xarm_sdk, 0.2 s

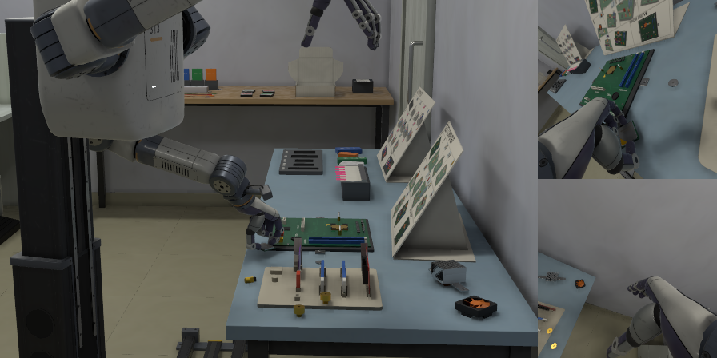R 451 17 1336, 0 0 -100, 100 0 0, 96, tips 15 -12 123, 21 106 124, 4 106 125, -13 107 122, -28 104 102. L 194 411 817, 0 0 -100, -45 -89 0, 19, tips 16 -23 107, 17 -69 108, 6 -45 63, -10 -43 56, -22 -42 51. Base. Camera 749 -1410 1431, -28 93 -23, 96 29 0
right.set_servo_cartesian([451.0, 16.7, 1336.1, -180.0, 0.0, 90.0])
right.set_gripper_position(850)
right.move_thumb(14.9, -12.0, 123.1)
right.move_index(21.1, 105.6, 124.2)
right.move_middle(3.9, 106.3, 125.3)
right.move_ring(-12.6, 106.7, 121.6)
right.move_little(-28.1, 104.4, 102.2)
left.set_servo_cartesian([194.4, 411.3, 817.3, 179.9, 0.2, -26.6])
left.set_gripper_position(167)
left.move_thumb(16.5, -22.7, 107.2)
left.move_index(17.0, -68.7, 108.0)
left.move_middle(6.2, -44.6, 62.9)
left.move_ring(-9.7, -42.8, 55.9)
left.move_little(-21.8, -41.8, 50.7)
base.move(0.0, 0.0, 0.0)

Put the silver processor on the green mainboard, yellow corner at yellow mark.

right.set_servo_cartesian([450.9, 17.2, 1335.8, -180.0, 0.0, 90.0])
left.set_servo_cartesian([217.5, 452.8, 831.1, 180.1, -0.2, -35.1])
left.set_gripper_position(34)
left.move_thumb(16.5, -28.8, 104.9)
left.move_index(18.0, -61.7, 105.6)
left.move_middle(6.2, -44.1, 63.6)
left.move_ring(-9.8, -43.0, 55.8)
left.move_little(-21.2, -41.4, 51.0)
base.move(0.0, -0.1, 0.0)
